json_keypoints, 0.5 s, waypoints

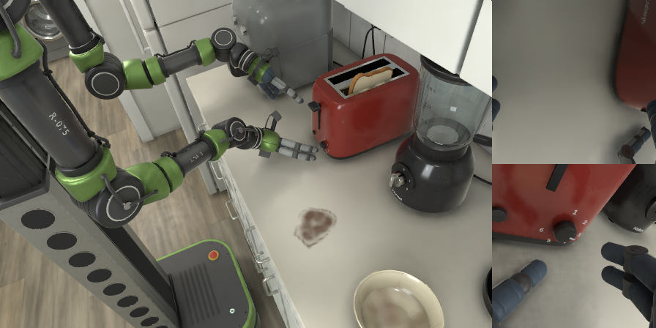R 539 -99 936, 81 -47 -36, -20 -79 58, 48, tips 0 -33 146, 12 32 147, -12 32 147. L 565 100 989, 51 -21 -84, 18 -92 34, 126, tips 0 75 145, 12 -74 147, -12 -74 147. Camera 251 -708 1623, 12 68 -72, 92 -34 -17
{"right": {"points": [441.9, -42.7, 978.9, 546.0, -71.8, 916.7, 532.1, -125.6, 955.7], "thumb": [0.0, -33.0, 145.7], "index": [11.5, 32.1, 147.0], "middle": [-11.5, 31.9, 146.8]}, "left": {"points": [504.0, 125.6, 1089.2, 577.6, 32.5, 1013.9, 551.9, 167.4, 963.9], "thumb": [0.0, 75.2, 145.4], "index": [11.5, -74.1, 146.5], "middle": [-11.5, -74.1, 146.5]}}

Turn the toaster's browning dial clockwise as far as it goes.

{"right": {"points": [465.6, -43.0, 979.3, 565.6, -85.2, 925.2, 558.6, -113.4, 946.0], "thumb": [0.0, -15.9, 145.8], "index": [11.5, 15.3, 147.1], "middle": [-11.5, 15.2, 146.9]}, "left": {"points": [504.5, 125.9, 1089.0, 578.1, 32.8, 1013.7, 552.5, 167.6, 963.7]}}
